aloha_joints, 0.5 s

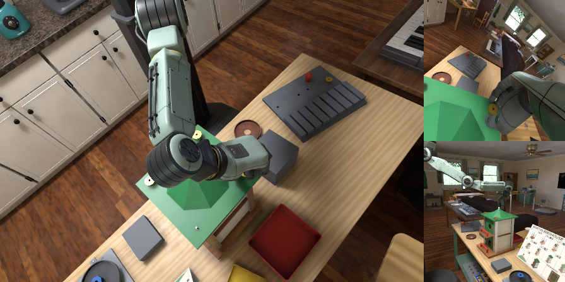R joints 45 54 38 36 -104 -107, 599 -370 342, 1 0 -100, 40 92 1, 30, tips 20 31 149, 31 80 150, 8 81 150, -13 48 80. Torso joints 826. Base. Camera 770 -559 915, -43 31 -85, 78 60 -18
[0.791, 0.935, 0.662, 0.621, -1.815, -1.863, 0.26, 0.020, 0.031, 0.149, 0.031, 0.080, 0.150, 0.008, 0.081, 0.150, -0.013, 0.048, 0.080, 0.826, 0.000, 0.000, 0.000]

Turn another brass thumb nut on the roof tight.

[0.793, 0.889, 0.758, 0.626, -1.812, -1.764, 0.17, 0.020, 0.036, 0.149, 0.031, 0.075, 0.150, 0.008, 0.076, 0.150, -0.013, 0.049, 0.081, 0.826, 0.000, 0.000, 0.000]
